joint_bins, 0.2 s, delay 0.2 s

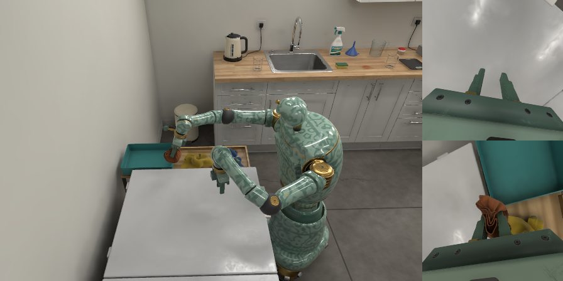R joints 108 18 -73 48 -141 102 12, 762 -198 152, 38 2 -93, -24 -96 -12, 20. L joints 105 27 -62 85 -163 160 172, 572 155 192, 0 -1 -100, -8 100 -1, 35. Torso joints 183. Base. Camera 807 1102 1238, -16 -77 -61, -98 21 -1

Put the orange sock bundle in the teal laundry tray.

128 127 128 128 128 128 128 47 127 129 129 129 128 128 128 80 128 139 98 133
